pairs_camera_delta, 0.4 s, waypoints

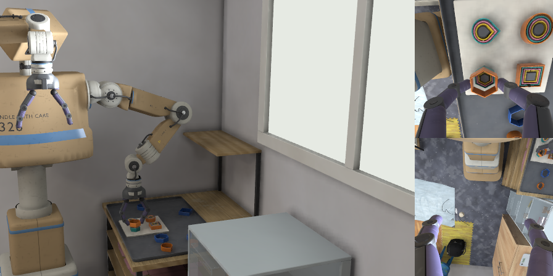R -491 -49 1449, -2 98 21, 90 -8 43, 126, tips 0 -74 146, 0 74 147. L -288 329 1896, -1 98 21, 93 -6 35, 37, tips 0 28 146, 0 -26 147. Base. Camera 781, 1 -98 -21

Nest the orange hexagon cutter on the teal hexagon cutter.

R: position x=+0 y=+0 z=+0 rotation rx=+0.0 ry=+0.0 rz=-0.1 | L: position x=+1 y=+2 z=+2 grip=-15 thumb thumb_x=+0 thumb_y=-9 thumb_z=-2 index index_x=+0 index_y=+13 index_z=-3 | base forward=+0 left=+0 turn_left=-0.1
